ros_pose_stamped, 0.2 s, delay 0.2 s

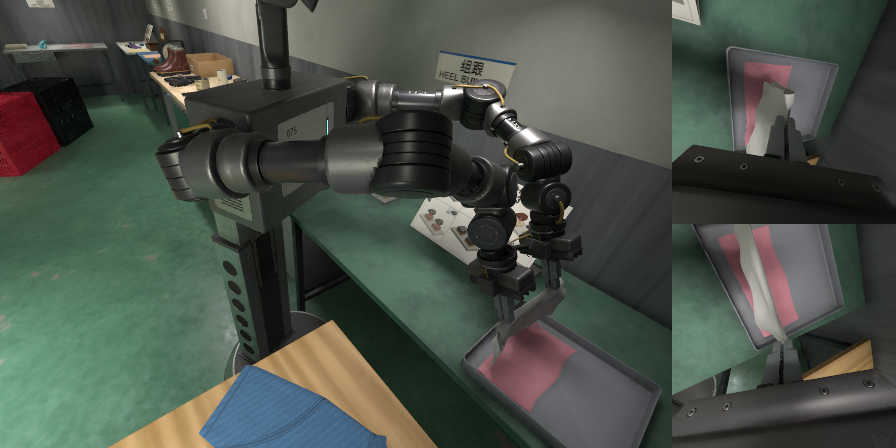R 644 -26 196, 42 -6 -91, 80 -46 40, 2. L 725 135 194, 42 -21 -89, 79 -39 46, 2. Base. Camera 542 -574 723, -40 70 -59, 86 51 3
right_pose: {position: {x: 0.6441, y: -0.0258, z: 0.1955}, orientation: {x: 0.837, y: 0.503, z: 0.168, w: 0.137}}
right_gripper: {position: 0.0023}
left_pose: {position: {x: 0.7250, y: 0.1345, z: 0.1941}, orientation: {x: 0.824, y: 0.513, z: 0.125, w: 0.204}}
left_gripper: {position: 0.0022}
base: {forward: 0.0000, left: 0.0000, turn_left: 0.000}

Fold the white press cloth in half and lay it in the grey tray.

right_pose: {position: {x: 0.7053, y: -0.0322, z: 0.1945}, orientation: {x: 0.804, y: 0.536, z: 0.206, w: 0.153}}
right_gripper: {position: 0.0050}
left_pose: {position: {x: 0.7678, y: 0.1375, z: 0.1928}, orientation: {x: 0.788, y: 0.548, z: 0.163, w: 0.230}}
left_gripper: {position: 0.0045}
